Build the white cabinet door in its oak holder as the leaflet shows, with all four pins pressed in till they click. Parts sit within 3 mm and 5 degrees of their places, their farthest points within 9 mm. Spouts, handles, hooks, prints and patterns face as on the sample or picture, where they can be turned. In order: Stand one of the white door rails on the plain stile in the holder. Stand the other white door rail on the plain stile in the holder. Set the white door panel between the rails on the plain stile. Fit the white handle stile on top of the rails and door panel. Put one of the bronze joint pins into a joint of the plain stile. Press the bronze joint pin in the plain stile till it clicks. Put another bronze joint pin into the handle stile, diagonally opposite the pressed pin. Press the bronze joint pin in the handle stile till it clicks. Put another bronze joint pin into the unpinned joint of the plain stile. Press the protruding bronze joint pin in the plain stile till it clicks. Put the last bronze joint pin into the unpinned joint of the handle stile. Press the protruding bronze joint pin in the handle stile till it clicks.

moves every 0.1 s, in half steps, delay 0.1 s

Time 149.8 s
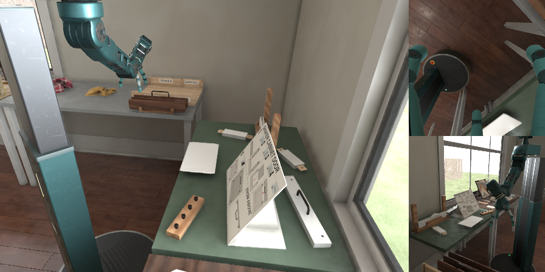C527 R411607621500600502600500498148t500416653i573542653m427542653e420567557

B570498476
B570498476
B570498476
B568498477
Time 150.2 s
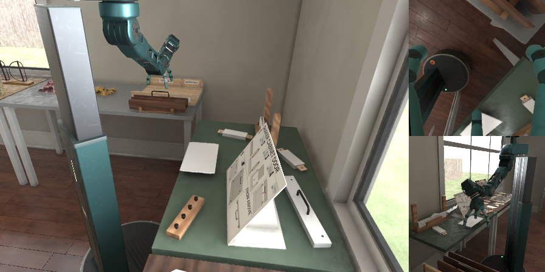C527 R447607639500600501600500490148t500416653i573542653m427542653e450567574

B564499478
B561499479
B556499480
B550499482
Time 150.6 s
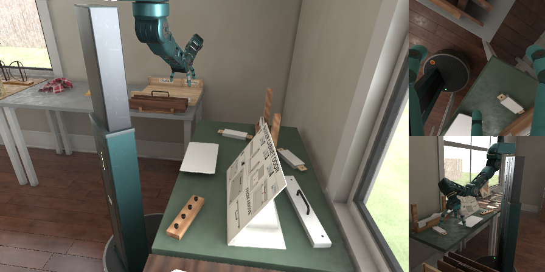C527 R475607651500600501599500485148t500416653i573542653m427542653e470567584

R497498498 B543499485
B535499488
B527499491
B519499494
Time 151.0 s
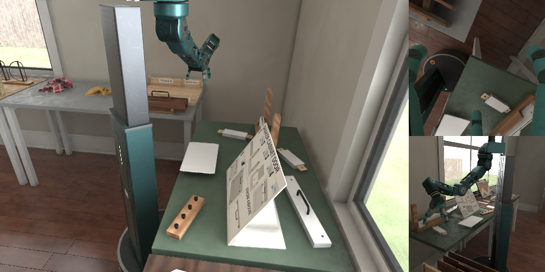C527 R496607658500600501598500480148t500416653i573542653m427542653e491567593

B510500497
hold
hold
hold
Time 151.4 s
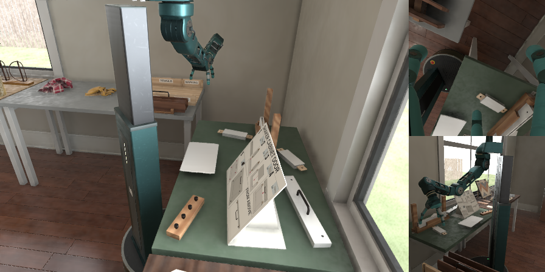C527 R500607660500600501598500479148t500416653i573542653m427542653e496567595

R500500500
hold
hold
hold
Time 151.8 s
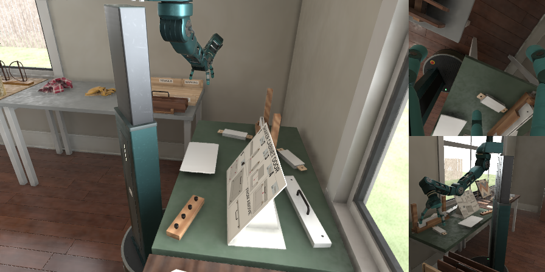C527 R500607660500600501598500479148t500416653i573542653m427542653e496567595

hold
hold
R512500496500504500500t500505500i495497500m505497500
R526502494500508497500t500511500i491495500m509495500
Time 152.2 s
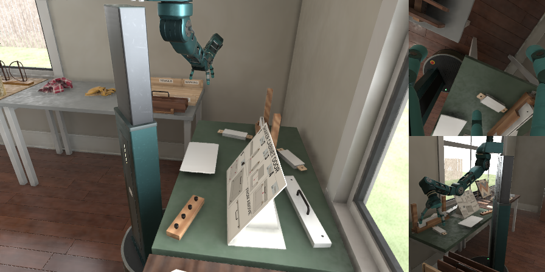C527 R500607659500600501598500479148t500416653i572542653m428542653e496567595

R547502489499514494500t500511500i490494500m510494500
R563502483499520494500t500509500i491495500m509495500
R583502476499526492500t500506500i491495500m509495500
R599502467498530489500t500505500i491495500m509495500
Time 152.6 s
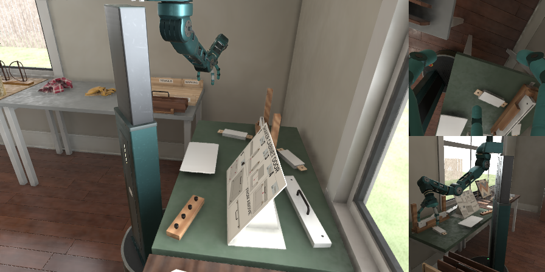C527 R511608657504600501594496467123t500430653i560535653m440535653e500568593

R611502461499536487500t500505500i491495500m509495500
R616500457499540487500t500507500i491495500m509495500
R614498453501540488500t500508500i491495500m509495500
R612496452502540487500t500508500i492495500m508495500
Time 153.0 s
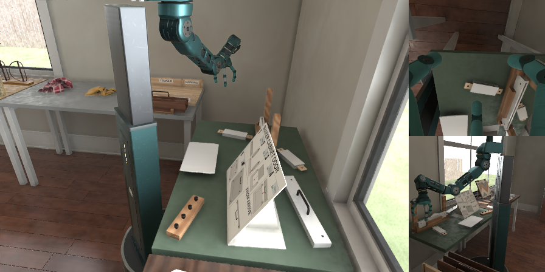C527 R539608646513599497579488440098t500439653i548528653m452528653e511570585

R610494448503540485500t500508500i496498500m504498500
R610492445503540485500t500508500i497498500m503498500
R609492443503542485500t500498500i499499500m501499500
R609488440504542483500t500504499i489494498m511494498
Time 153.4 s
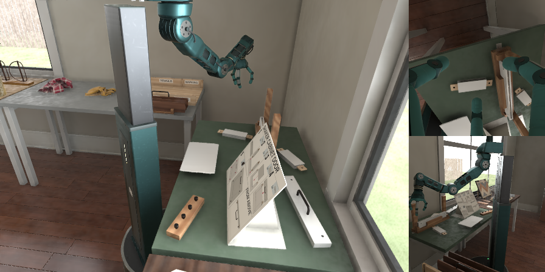C527 R560607636521598494559483421086t500447653i543525653m457525653e517571580

R604488436504542483500t500502500i499499500m501499500
R602488432504542483500t500504500
R598490427506542482500t500503500
R594492422506542482500i502501500m498501500
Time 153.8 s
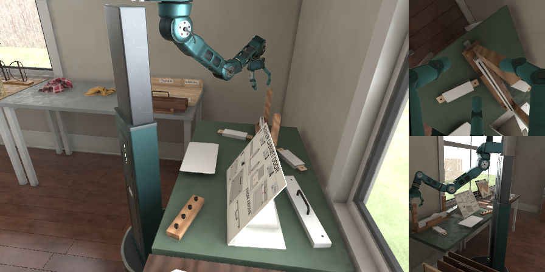C527 R585604619531594489524481405081t500450653i541524653m459524653e525572571

R591498417506544482500
R584506412507544480500
R571522406506542482500
R561534401502540484500
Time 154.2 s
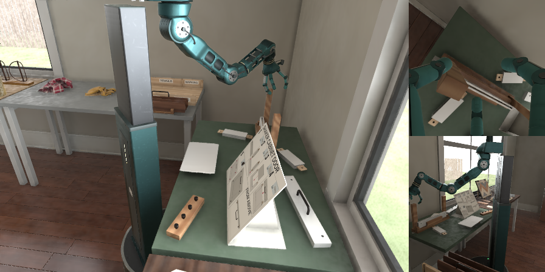C527 R602604603538591483494484402081t500451652i542524653m458524653e528574564

R546544398498536486500
R535550395495534489500
R525550392495530494500
R520550389492528497500
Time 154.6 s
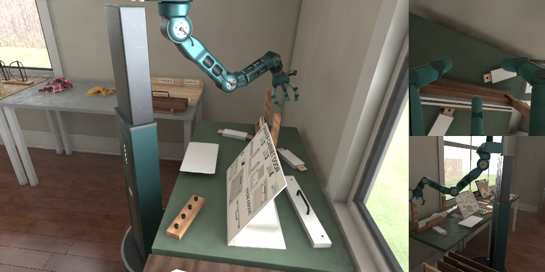C527 R611614580539587471466484407081t500451652i542524653m458524653e527581554

R514548387490528497500
R508548388488526499500
R503550389490524500500
R497550390490524500500
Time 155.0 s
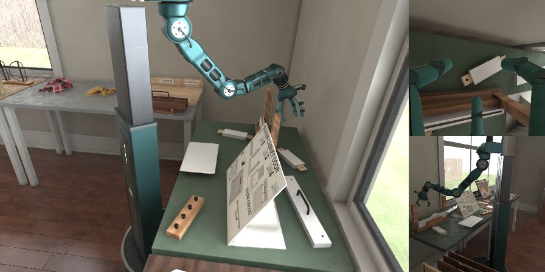C527 R614625555532585458448478417081t500451652i542524653m458524653e525585545

R492550394490522500500
R491550403490520500500
R487550418492518501500
R486548436492514501500
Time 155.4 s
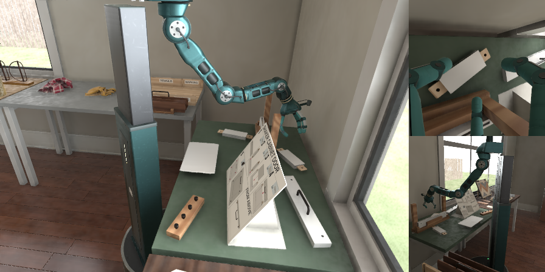C527 R612636532524581447436473428081t500451652i542524653m458524653e522589538

R490550459494508501500
R493546478497504500500
R496536492
R498524499
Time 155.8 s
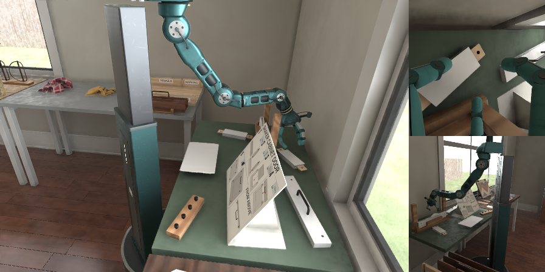C527 R609646524520580443432470433081t500451652i542524653m458524653e521591535

R500512500
hold
hold
R503508500
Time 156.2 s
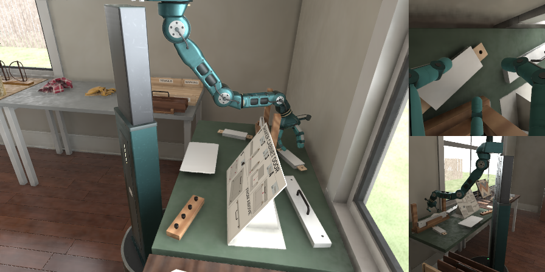C527 R609648524520580443432470433081t500451652i542524653m458524653e521591535

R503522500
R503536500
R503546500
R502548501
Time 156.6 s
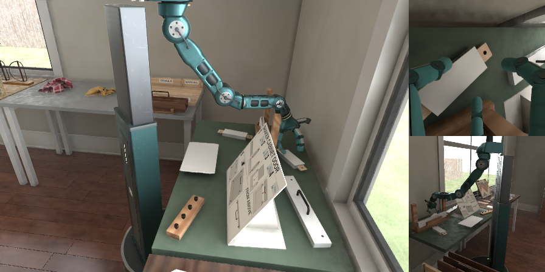C527 R610655524520580443432470433081t500451652i542524653m458524653e523589535

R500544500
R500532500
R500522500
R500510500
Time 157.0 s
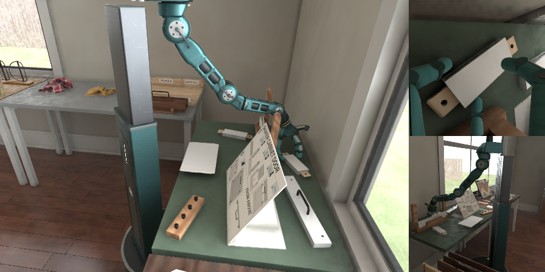C527 R610662524520580443432470433081t500451652i542524653m458524653e525587535

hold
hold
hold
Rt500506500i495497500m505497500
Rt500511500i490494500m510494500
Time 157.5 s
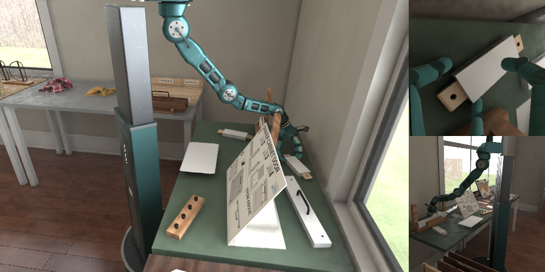C527 R610663524520580443432470433081t500451652i542524653m458524653e526587535

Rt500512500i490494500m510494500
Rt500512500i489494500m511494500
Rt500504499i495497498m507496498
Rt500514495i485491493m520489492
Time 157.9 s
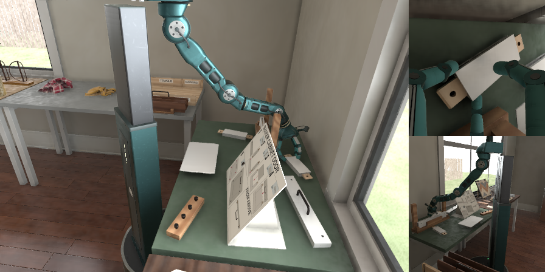C527 R610663524520580443432470433060t500461653i530517653m464521654e526587535

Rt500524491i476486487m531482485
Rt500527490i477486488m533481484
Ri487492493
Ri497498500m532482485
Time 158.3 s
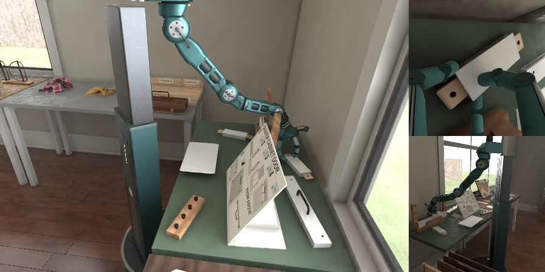C527 R610663524520580443432470433040t500461652i507504641m466519652e526587535

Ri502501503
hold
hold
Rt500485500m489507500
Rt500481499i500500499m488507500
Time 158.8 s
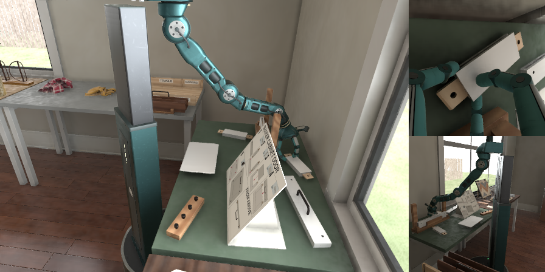C527 R610663524520580443432470433040t500462652i507504643m466519652e526587535

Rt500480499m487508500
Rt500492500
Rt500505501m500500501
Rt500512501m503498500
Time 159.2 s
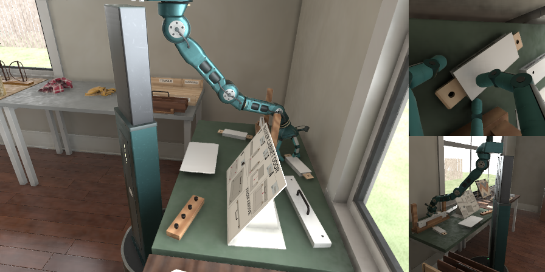C527 R610663524520580443432470433062t500443651i507504642m454527652e526587535

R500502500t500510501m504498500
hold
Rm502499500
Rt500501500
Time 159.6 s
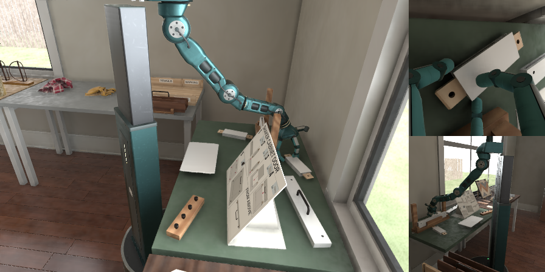C527 R610663524520580443432470433052t500454653i507504642m457525652e526587535

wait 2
R500490500t500498500i534520511m501499500
R500478500t500496500i536521511m499500500
R501464498498500499500i529517507
R502454497497500498500t500498500
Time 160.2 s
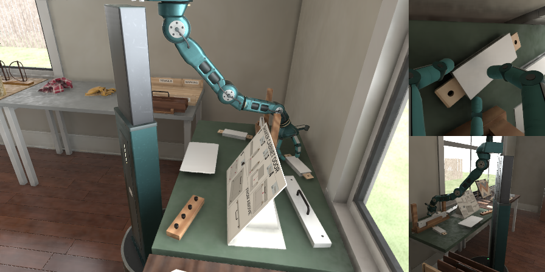C527 R610661524520580443432470433070t500453653i530517652m458524652e525588535

R506452487491502496500
R513454478486506492500
R515458469483508490500
R515462462481508492500
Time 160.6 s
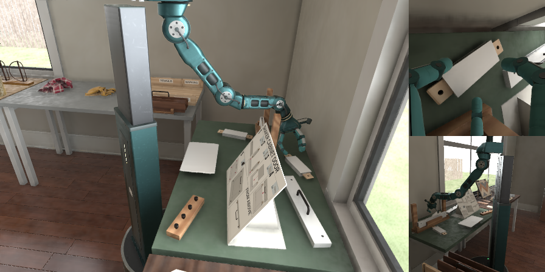C527 R612651521522576438430468436081t500451652i542524653m458524652e523589535

R509470460483508496500
R502478462487508498500
R498486469490506500500
R498490479492504501500
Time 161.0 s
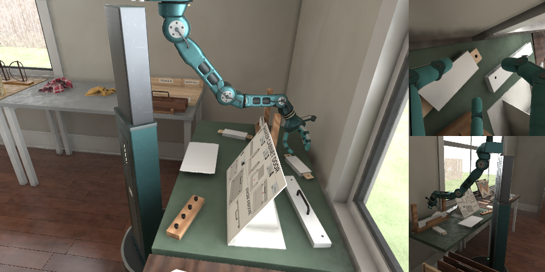C527 R614644512521567429425464444081t500451652i542524653m458524652e524588535

R500496490
hold
hold
hold
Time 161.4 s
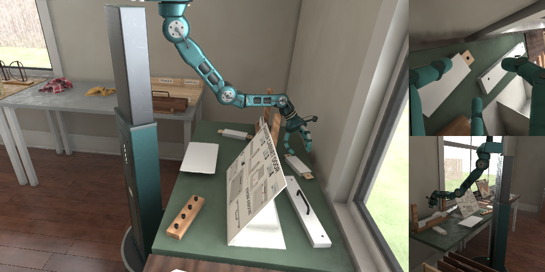C527 R613643509519564426424462447081t500451652i542524653m458524652e524588534

R497504500
R498518499e498520499
R500534500e500536500
R500544500e500544500
R502542501e500542500
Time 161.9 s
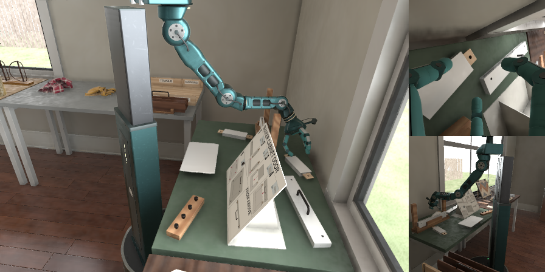C527 R613647509519564426424462447081t500451652i542524653m458524652e524592534

R500534500e500540500
R500518500e500524500
hold
hold
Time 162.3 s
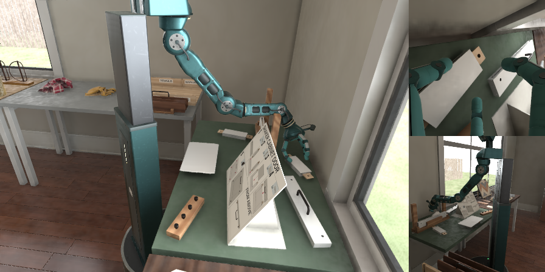C527 R613654509519564426424462447081t500451652i542524653m458524652e524600534

hold
hold
R502508504
R504518505500502500500
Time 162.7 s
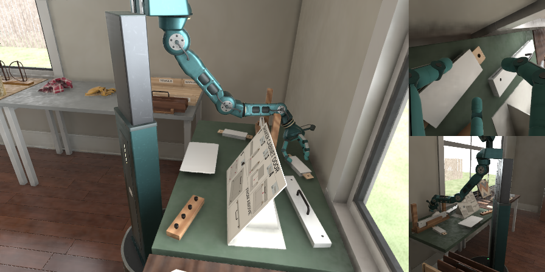C527 R613654509519564426424462447081t500451652i542524653m458524652e524599534

R502530504
R502536501
R500530500
R500520500
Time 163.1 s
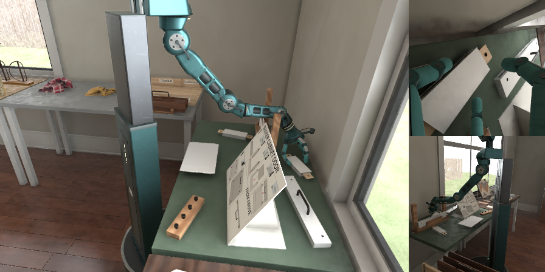C527 R614660510518564426424462448081t500451652i542524653m458524652e527597535

R500510500
hold
hold
Rt500503500i498499500m502499500
Rt500509500i493496500m507496500
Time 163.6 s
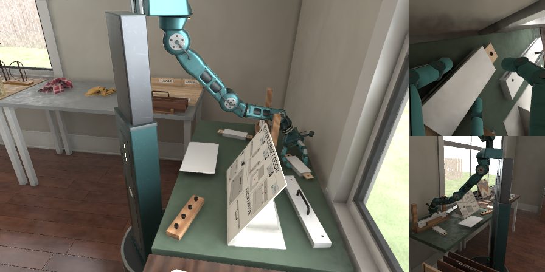C527 R614662510519564426424462448081t500451652i542524653m458524652e528596535

Rt500512500i490494500m510494500
Rt500512500i490494500m510494500
Rt500507500m504498500
Rt500509497i490494496m512493496
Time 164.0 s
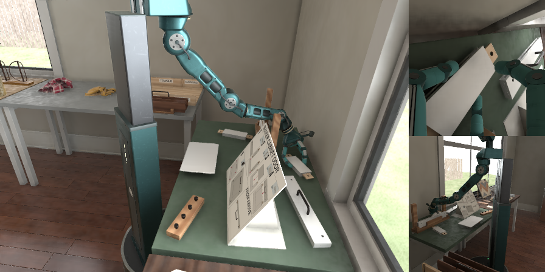C527 R614662510519564426424462448061t500461653i531518653m464521653e528596535

Rt500518493i480488491m525485490
Rt500526489i473485486m534480484
Ri481489490
Rt500528490i489494495m536480484
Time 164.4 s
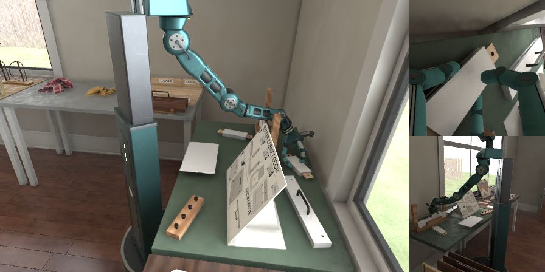C527 R614662510519564426424462448042t500463652i509505642m465520652e528596535

Ri498499501
hold
hold
R500488500
R502474501
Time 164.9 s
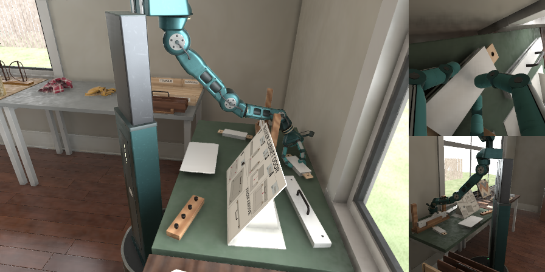C527 R614662510519564426424462448038t500464652i504503641m465520652e528596535

R502458504498498499500
R497448510496496499500
R493442527490488500500
R492436546484480501500
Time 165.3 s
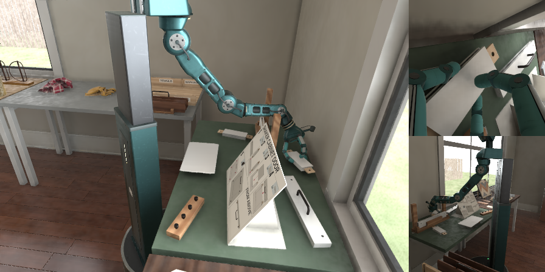C527 R614654511520563425425461447038t500464652i505503642m465520652e525599535

R484432567477470501500
R475426583470464501500
R466426589466460500500i499500499m536480483
R461426590464458502500m536480483
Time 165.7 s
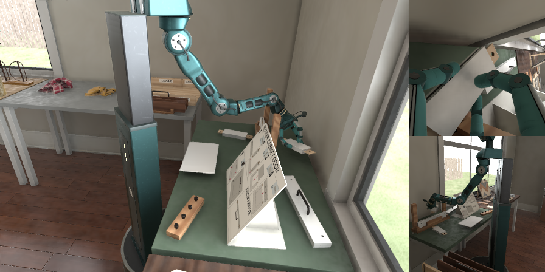C527 R611639524536551422437452439038t500464652i505503642m465520652e516604540

R455428588463456501500m536481483
R454428582460456501500m536481483
R455434578460458501500m536481483
R456436576459460503500m537481483
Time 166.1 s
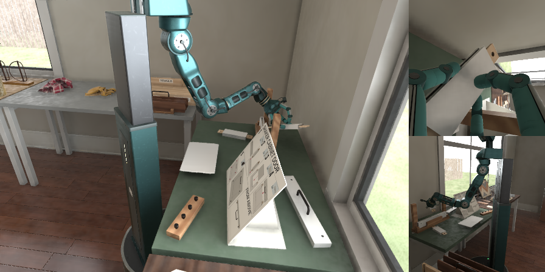C527 R602623544561531427459434438038t500464652i504502641m465520652e503610544

R459442572458462504500m537481483
R463446569456462503500m537481483
R469452568456462503500m537481483
R474456568455464505500m537481483
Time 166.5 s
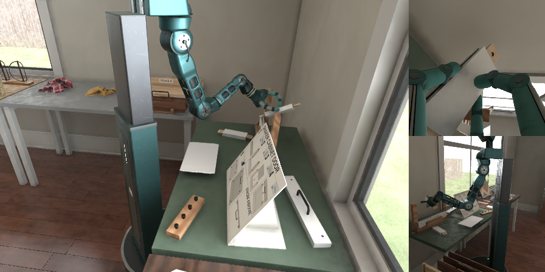C527 R594610560581512442478415452038t500464652i504502641m465520652e496612546

R477462567454466506500m537481483
R479466568454466506500m537481483
R483470569452466505500m537481483
R485472570452466505500m537481483
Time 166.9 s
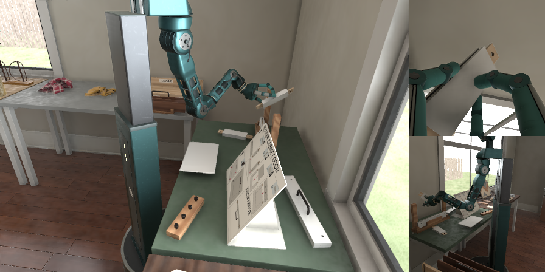C527 R589601575593500464492403479038t500464652i504502641m465520652e493612549

R483474569452468505500m537482483
R483476569452470505500m537482483
R483478569451470507500m537482483
R482478571450470509500m537482483
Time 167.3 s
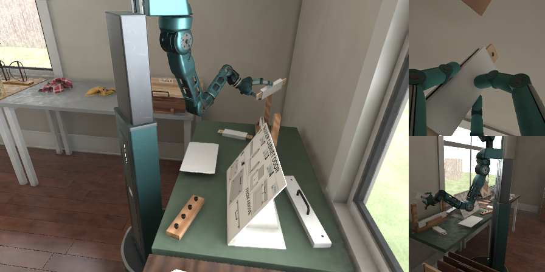C527 R586595591599495488497401514038t500464652i504502641m465520652e492611554

R480480567448472507500m537482483
R479482561448472507500m537482483
R478488555450474509500m537482483
R479492551449476510500m537482483
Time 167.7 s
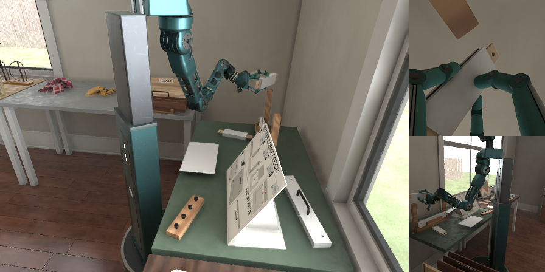C527 R582591606599502511496413549038t500464652i504502641m465520652e493608560

R480500542448478512500m537482483
R480510535448478512500m537482483
R483518527448480515500m537482483
R484526518447482516500m537482483
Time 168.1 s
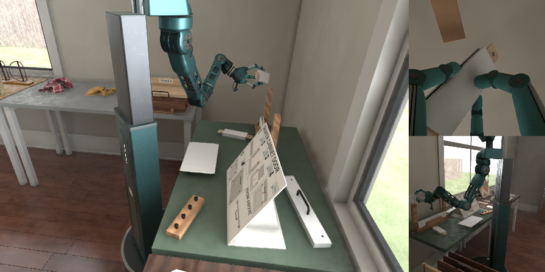C527 R576593617595520525491441580038t500464652i504502641m465520652e493604568

R487534508446484518500m537482483
R487542501447486519500m538482483
R489548492447488519500m538483483
R490550486448488522500m538483483
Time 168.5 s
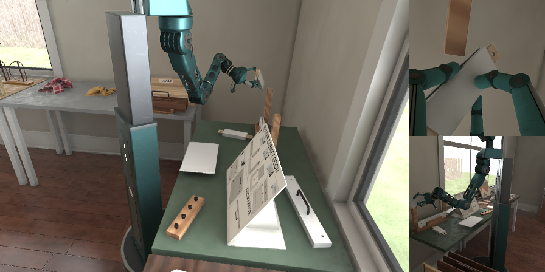C527 R573601618587543523487475596038t500464652i504502641m465520652e494603570

R493552478448488525500m538483483
R495554472449490523500m538483483
R499552467452492523500m538483483
R501546467458494522500m538483483
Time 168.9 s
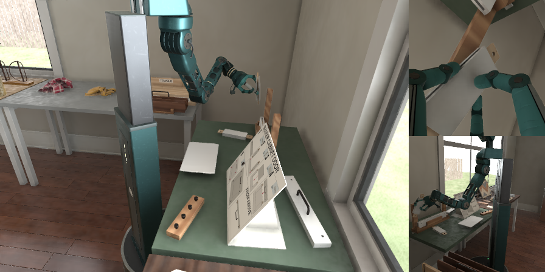C527 R572612614578562511481506598038t500464652i504502641m465520652e495602571

R509538467465496519500m538483483
R514530470471496516500m538483483
R525520476482498512500m538483483
R534512483490500507500m538483483
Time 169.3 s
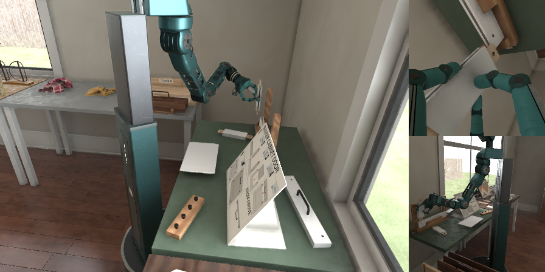C527 R574622606566575494474531591038t500464652i504502641m465520652e498601571

R533504489m538483483
R523500495i500500501m538483483
R511498498m538483483
R503498500m538483483
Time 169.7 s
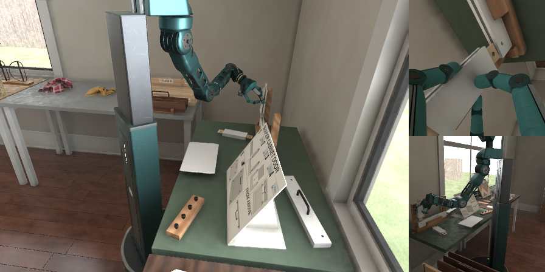C527 R580623604565576492473533591038t500464652i504502641m465520652e501599571

Rm538484483
R500500500i500500499m538484483
R500500500498498499500m538484483
R503502500500498497500m538484483
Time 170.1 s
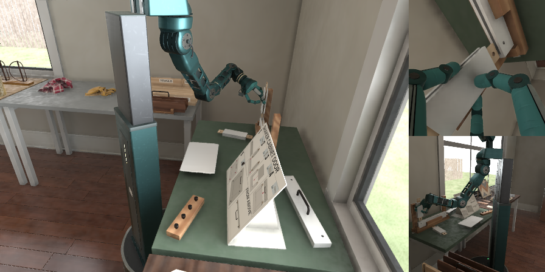C527 R580623604565576492473533591038t500464652i504502641m465520652e502599571

R506506499m539484483
R506508499500500497500m539484483
R504508501m539484483
R503510500m539484483
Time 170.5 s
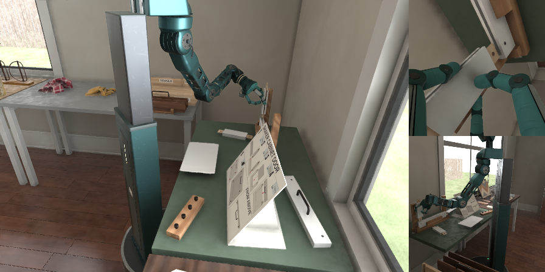C527 R581624604566575492473533590038t500464652i504502641m465520652e501600571

R503512500m539484483
R503514500m539484483
R503512500m539484483
R501512498m539484483
